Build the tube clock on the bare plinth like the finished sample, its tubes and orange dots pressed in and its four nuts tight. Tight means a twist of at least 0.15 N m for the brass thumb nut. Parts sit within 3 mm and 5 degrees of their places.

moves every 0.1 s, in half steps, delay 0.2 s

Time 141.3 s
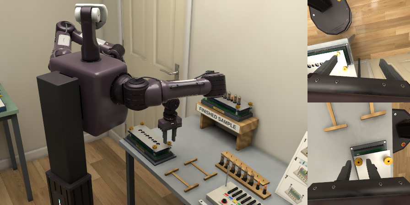C525 R520710594500600500417500445038e558611537 L455686650500600500463500593108e388588659

R489492494500400500500e497476508 L577552484503450499469
R488492492500400500500e494480511 L575550485501452498472
R488492492500400500500e495480509 L565542488501458498500
R487494494502400501500e496482507 L552534490500466500500
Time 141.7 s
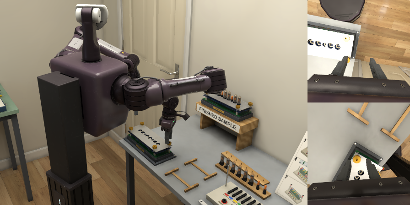C525 R519709593499600500477500403038e557607539 L473699646499600500431499572050e409595661

R485494493502400501500e492482512 L528518492501480498500
R485496493500398500500 L506506496
R484496492500398500500
R483494494500400500500
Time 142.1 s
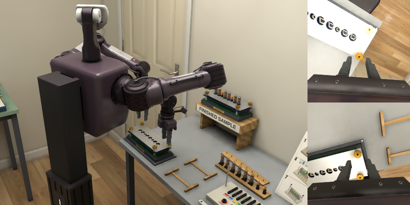C525 R516708591499600500551501414038e556602540 L485706645499600500415499552036e421602659

R485496493500400500500e490478516
R485498493500400500500e490476516
R485498493500400500500e494486511
R484496492500400500500e501506504 L498498499
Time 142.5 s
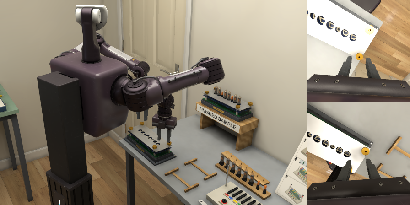C525 R513707590499600499597500475038e554598543 L485706645500600500415500552036e421602660

R484498492500400500500e501502504
R484498490500400500500e492488512
R484498492500400500500e491486514
R484498492500400500500e501504504
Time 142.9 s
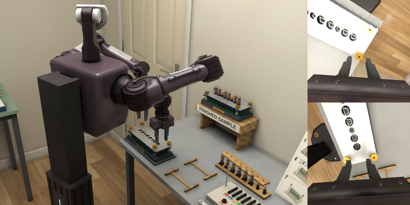C525 R510707589500600499587501549038e553597545 L485706645500600500415500552036e421602660

R484498492500400500500
R484500490499400502497
R484498490500400500500
R484498492500398500500
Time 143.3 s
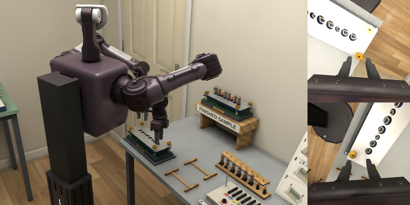C525 R507706587501600499528500596038e552596547 L485706645500600500415500553036e421602660

R484498492500400500500
R484498492500408500500e484478516
R489498494500442500500
hold
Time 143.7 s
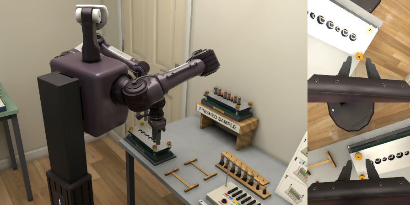C525 R503706585501600500453501588035e550592550 L485706645500600500415500553036e421602660

hold
hold
hold
hold
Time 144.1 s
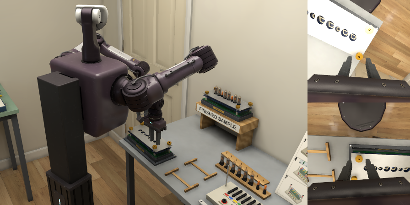C525 R502706585501600500432501574035e548590551 L485706645500600500415500553036e421602660

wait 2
R496500499 L498500499
hold
L498498499
L498498499
hold
R498500499 L498502499
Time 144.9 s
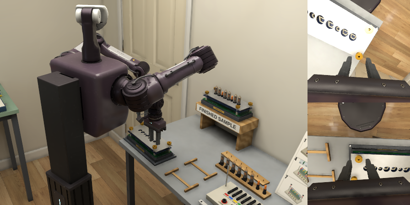C525 R502706585501600500433501574035e548590551 L485706645500600500415500552036e421602660

R498512499 L496514499
R498526499 L496526499
R498532499 L498532499e503534503
R501528498 L498528499e498542506
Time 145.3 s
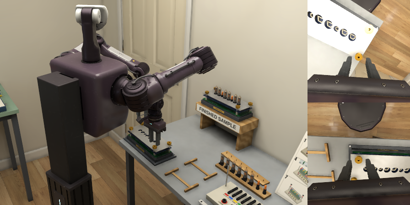C525 R502708585501600500433501574035e548591552 L484709645500600500415500552036e421603660

R499516497 L496516499
R498506499 L499506497500500500500
hold
hold
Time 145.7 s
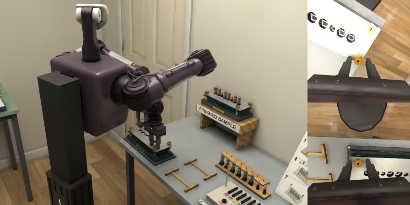C525 R502714585501600500433501574035e548594555 L484714645500600500415500552036e421609661

R499498497500500500476 L499496497500500500475
hold
L498498499
hold
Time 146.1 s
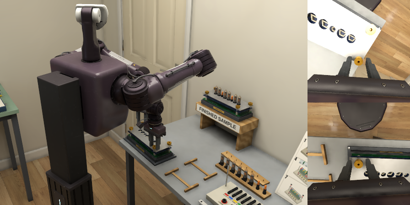C525 R502714585501600500433501574035e548595555 L484714645500600500415500553036e421610660

hold
hold
hold
hold
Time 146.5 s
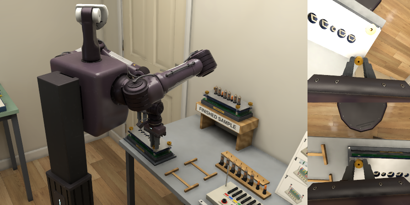C525 R502714585501600500433501574021e548595555 L484714645500600500415500553022e421610660

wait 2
R498498499502544501500 L498500499500546500500
R498498499502590501500 L498500499500592500500
R498498499500606500500 L498500499500608500500e515476492
R498498499500608500500 L498500499500608500500
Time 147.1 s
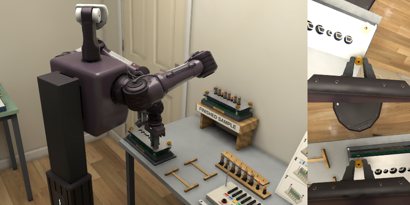C525 R502714585501600500452500588020e549596554 L484714645500600500430500571022e421609660

R498498499500608500500 L498500499500608500500e518472489
R498498499500608500500 L498498499500610500500
R498498499500608500500 L498498499500610500500
R498498499500608500500e508518490 L498498499500608500500e511488493
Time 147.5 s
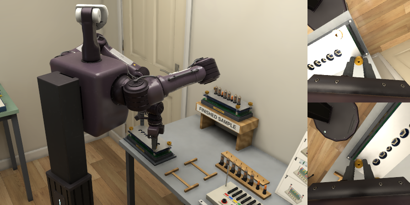C525 R502714585500600499531500595020e551602551 L484714645500600500505500600022e424603659

R498498499500608500500 L498498499500608500500e505500497
R496498499500608500500 L498498499500608500500
R496498499500608500500 L498498499500608500500e502506501
R496498499500608500500 L498498499500608500500
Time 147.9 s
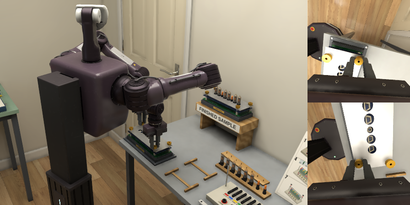C525 R502714585500600499591500541020e553606549 L484714645500600500577500563022e425600658

R496498499500608500500 L498498499500608500500e503500499
R496498499500608500500e503516492 L498498499500608500500e502508501
R496498499500606500500 L498498499500608500500e502506501
R496498499500608500500 L498498499500610500500e502506501
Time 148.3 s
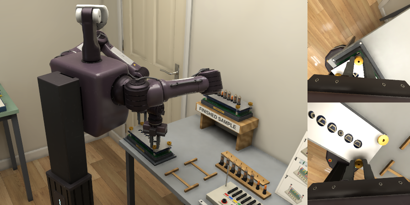C525 R502714585499600500592500461020e555612546 L484714645500600500599500486022e425599657

R496498499500608500500 L498498499500610500500
R496498499500608500500 L498498499500608500500e505498497
R496498499500608500500 L498498499500608500500e502506501
R496498499500608500500e501508498 L498498499500610500500e502504501
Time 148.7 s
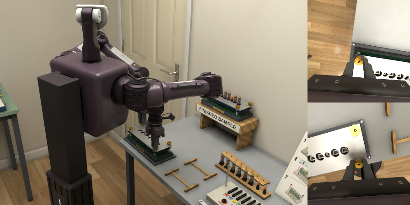C525 R502714585500600500534500406020e556615544 L484714645500600500556500417022e425599657

R496498499500606500500e498492506 L498498499500610500500e502506501
R496498501500608500500 L498498499500608500500
R496498501500608500500e500508500 L498498499500608500500e505498497
R496498501500608500500e497492503 L498498499500610500500e500504500
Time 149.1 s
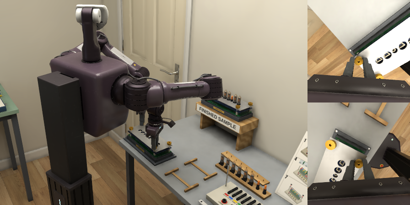C525 R502714585500600500454500411020e556617544 L484714645500600500476500403022e425600658

R496498501500608500500e499492504 L498498499498608499500e503502499
R496498501500608500511 L498498499500608500510e502506501
R496498501500608500500 L498498499500610500509
R497498501502600501500 L498498499500602500500
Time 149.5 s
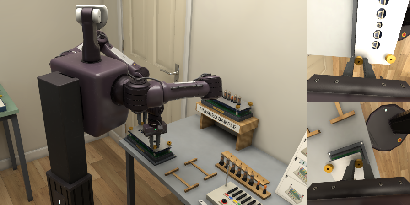C525 R502714585500600500404500474020e555617544 L484714645500600500412500452022e426599657

R497498501502562501500 L498498499500562500500
R497498501500512500500e499496504 L498498499500512500500
R498498499500456500500 L496500499500454500500
R498498499500412500500 L496500499500410500500
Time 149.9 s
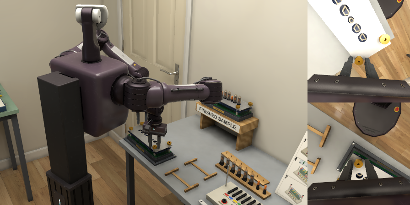C525 R502714585500600500405500530031e556620543 L485714645500600500400500508031e427597656

R499500497500394500500e498484506 L496498499500394500500
R499498497500390500500 L498498499500392500500
R499498497500390500500 L498500499500392500500
R498498499500390500500e499480510 L499500497500390500500
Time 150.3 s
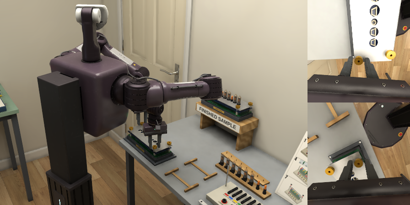C525 R502714585500600500406500466031e556617544 L484714645500600500416500445031e424602658

R498500499500392500500 L499498497500390500500
R498498499500390500500 L498498499500390500500
R499500497500390500500e495480509 L498498499502392501500
R499498497502390501500 L499498497502392501500e497522503
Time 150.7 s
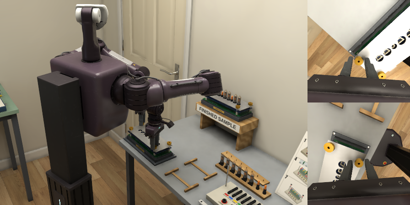C525 R502714585500600500462500407031e555613545 L484714645500600499485499401031e421608660

R499498497500392500500 L499498497501390498500
R498498499500392500500 L500498500501390498500
R499500497500390500500 L496502499500392500500
R500498500502390501500 L499498497500392500500
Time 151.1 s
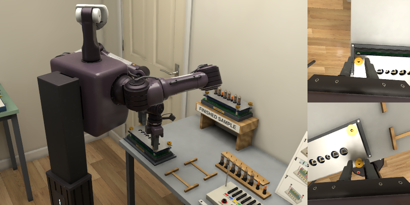C525 R502714585500600500544500410031e554608548 L484714645500600500563500423031e419614661

R499500497500390500500e492476512 L499500497500390500500e503508499
R497498497500390500500 L499500497500390500500e507498498
R498498499500392500500 L499498497500390500500e507502498
R500500500500392500500e499498502 L498498499500390500500e506498500
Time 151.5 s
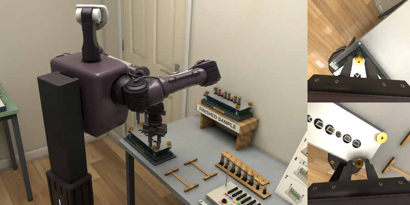C525 R502714585500600499596500473031e552604550 L484714645500600500600500495031e417618661

R499500497500390500500 L498498499500392500500
R499498497500390500500e504504495 L499498497500392500500e503500497
R498498499500390500500 L498500499500390500500e507500498
R499498497500392500500e497494503 L499498497500390500500e506494496
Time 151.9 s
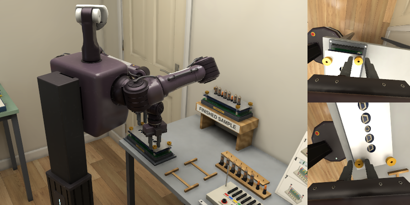C525 R502714585500600499585500553031e551601551 L484714645500600500571500571031e417619661

R498498499500392500500e503508497 L497498497500390500500
R499500497500390500480 L498498499500390500480e503508499
R501500498500390500500 L500498500500390500500e507502498
R500498500500398500500 L501498498500398500500e507494498
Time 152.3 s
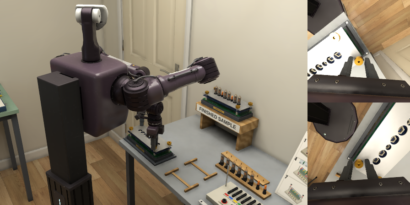C525 R502714585500600500518500598031e551601551 L484714645500600500494500600031e418618661

R498498499500438500500e497494501 L497500497500440500500
R499500497 L498500499500480500500e504498499
R498500499 L498500499500498500500
hold
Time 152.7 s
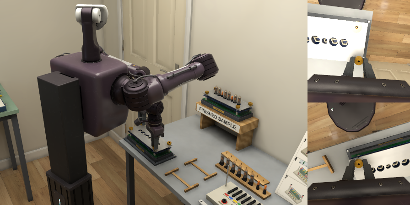C525 R502714585501600500460500591021e550598553 L484714645500600500440500580021e418618661

hold
R498500499500548500500 L498500499500546500500
R498500499500594500500 L498500499500592500500
R498500499500608500500 L496500499500608500500e511474498
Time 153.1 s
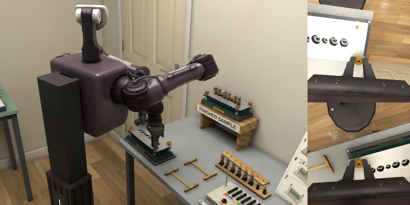C525 R502714585501600500464500593021e550599553 L484714645500600500444500583021e418617661

R498500499500608500500 L496500499500608500500
R498500499500610500500 L496500499502608501500
R498500499500610500500 L496500499502608501500e515474494
R498500499500610500500e509520486 L498500499500608500500
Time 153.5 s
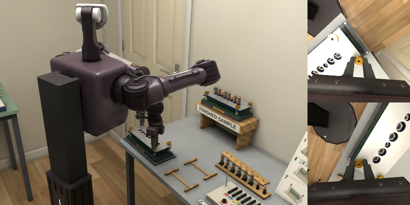C525 R502714585500600499544500590021e552604550 L485714645500600500522500598020e420613661

R498500499502608501500 L498500499500608500500
R496500499500610500500 L497500501500608500500
R496500499500610500500e504520493 L497500501502608501500e516470491
R496500499500608500500 L497500501502608501500
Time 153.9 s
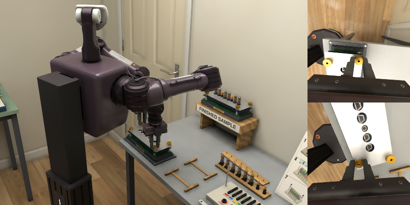C525 R502714585500600500596500527021e554609547 L484714645500600500587500550020e422607660

R496500499500608500500 L497500501500608500500
R496500499500610500500 L497500501500608500500
R496500499500610500500e503516492 L497500501500608500500e511488493
R496500499500610500500 L497500501500610500500e502506501
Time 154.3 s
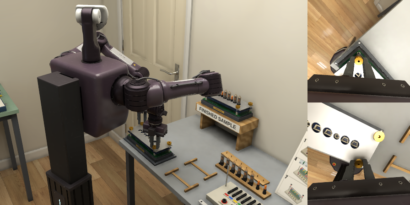C525 R502714585500600500585500447021e555613545 L484714645500600500595500470020e425601658

R496500499500610500500 L498500499500610500500e502506501
R496500499500608500500e502512494 L498500499501608498500e503500499
R496500499500608500500e501496503 L498500499501608498500e502506501
R496500499500610500500 L498500499500608500500e504504499
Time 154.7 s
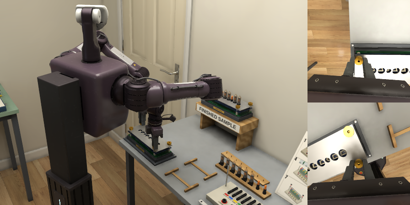C525 R502714585500600500517500401021e556617544 L484714645500600500542500409020e425600657

R496500501500610500500e501508498 L498500499500608500500e504506499
R496500501502610501500e501496504 L498500499500608500500e504504499
R496500501502608501500e499494504 L498500499500608500500e505500497
R496500501500608500500 L498500499500608500500e504506499
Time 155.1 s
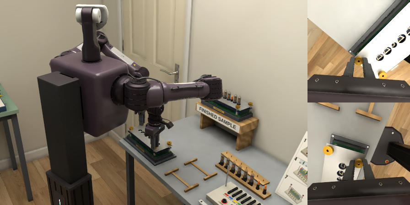C525 R502714585500600500438500422021e556618544 L484714645500600500461500408020e425600658

R496500501500610500510e500508500 L498498499500608500511e505500497
R496500501500610500500 L498498499500608500500
R496500499500602500500e504510495 L498498499500602500500
R496500499502562501500 L498498499500562500500
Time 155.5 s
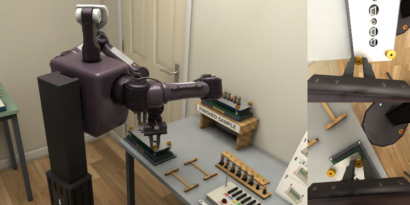C525 R502714585500600500400500493021e556617544 L484714645500600500406500466020e426599657

R496500499500512500500 L498498499500512500500
R498498499500456500500 L497500497500456500500
R500498500500412500500 L498500499500412500500
R498498499500394500500e497482508 L498500499500394500500
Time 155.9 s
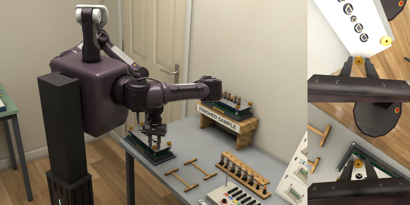C525 R502714585500600500403500524031e556619543 L484714645500600500400500496031e427596656

R498498499500392500500 L498498499500390500500
R498498499500392500500e499480508 L498498499500390500500
R499500497500392500500 L499498497500392500500
R499500497500392500500e497482509 L499500497500392500500
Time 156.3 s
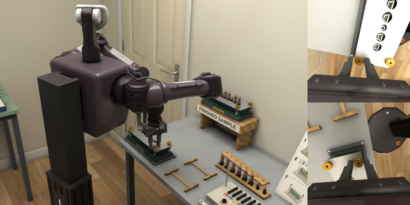C525 R502714585500600500415500447031e555616545 L484714645500600500434500425031e424602658

R499500497500392500500 L498500499500390500500
R500498500502390501500e495476509 L498498499502390501500
R498498499502390501500 L498500499502392501500
R498498499500392500500 L499498497500392500500
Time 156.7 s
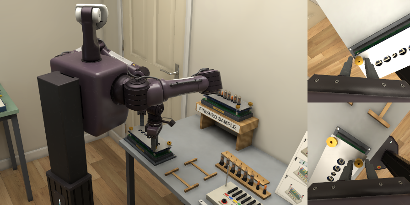C525 R502714585500600500482500402031e555612546 L484714645500600499511499401031e421609660

R499498497500392500500 L499498497500390500500
R499498497500392500500e492476512 L499500497500390500500e496522501
R498500499500392500500 L499500497501392498500
R498500499500390500500 L499498497502392501500
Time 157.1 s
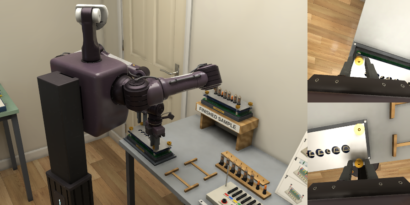C525 R502714585499600500560500420031e554607548 L484714645500600500581500442031e419615661

R499498497500390500500e490476511 L498498499500390500500e504504495
R499498497502392501500e494488506 L498498499500390500500
R501498498500392500500e500500500 L499498497500390500500e505500497
R499500497500392500500 L499500497500392500500e507500498
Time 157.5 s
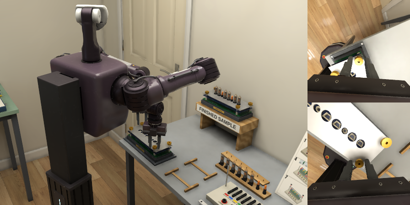C525 R502714585500600499600500492031e551602551 L484714645500600500598500521031e418618661

R498500499500392500500e503506499 L500498500500392500500e503502499
R498498499500392500500 L498500499500390500500e507502498
R499500497500392500500e503502497 L499500497500390500500
R498498499500390500500e503504497 L499498497500390500500e505498497
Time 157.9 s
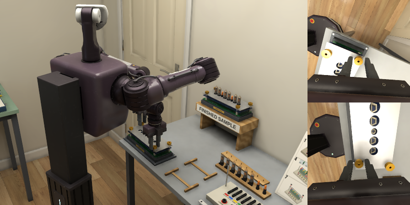C525 R502714585500600499574500568031e551601551 L484714645500600500550500587031e418618661

R498500499500392500480 L496498499500390500480e504496499
R501498498500392500500 L501496498500392500500e507494498
R499498497500398500500 L499500497500400500500e507502498
R498500499500438500500 L498500499500438500500
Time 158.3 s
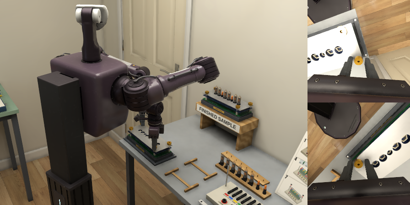C525 R502714585500600500500500600031e551601552 L484714645500600500468500595031e418618661

hold
hold
hold
R498502499500548500500 L498502499500546500500
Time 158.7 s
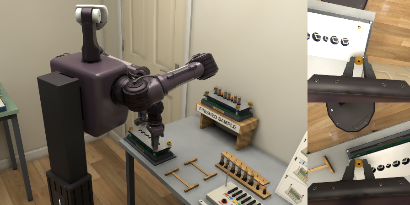C525 R502714585501600500462500593022e549598553 L484714645500600500436500577022e418618661

R498502499500594500500 L498502499500594500500e511476498
R496502499500610500500 L498502499500610500500
R496502499500612500500 L498502499500610500500
R496502499500612500500 L498502499500610500500
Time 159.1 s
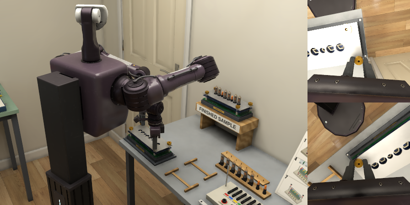C525 R502714585501600500506500600022e551600552 L484714645500600500475500597022e419616661

R496502499502612501500e508524488 L498502499500610500500e515474494
R496502499502612501500 L498502499500610500500
R496502499500612500500 L498502499500612500500
R496502499500612500500 L498500499500610500500e515474492
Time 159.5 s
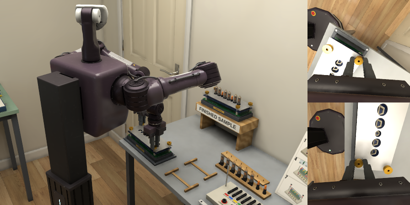C525 R502714585500600500578500563022e553605549 L484714645500600500555500583022e421611661

R496502499500612500500 L498500499500610500500
R496502499500612500500e504522489 L498500499500610500500
R496502499500612500500 L498500499500610500500e519470487
R496502499500612500500 L498500499500610500500
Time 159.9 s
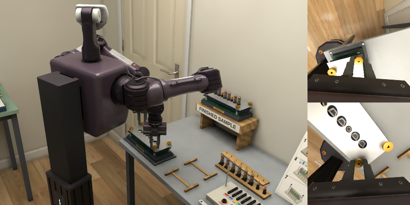C525 R502714585500600499599500484022e554610547 L484714645500600500599500515022e423605659

R496502499500612500500 L498500499500608500500e510490495
R496502499500614500500 L498500499500608500500e502506501
R496502499500614500500 L498500499500610500500e505500497
R496502499500612500500 L498500499500610500500e502506501
